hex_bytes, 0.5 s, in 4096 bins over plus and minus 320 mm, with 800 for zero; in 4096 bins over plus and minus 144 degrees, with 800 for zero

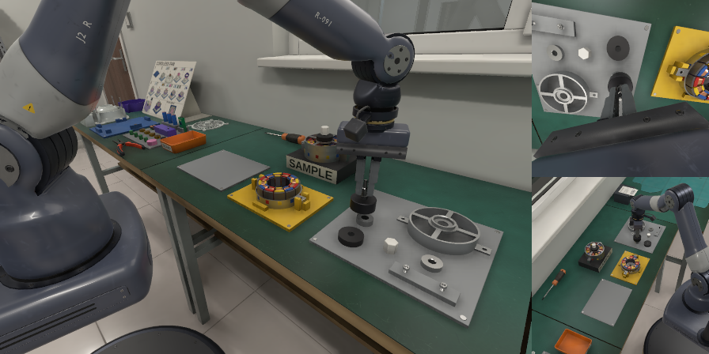R 172 261 448, 0 100 0, -94 0 34, 9. Base. Camera 343, -2 45 89, 100 6 0

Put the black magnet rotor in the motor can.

751ADC6F4800800800FFF800800800
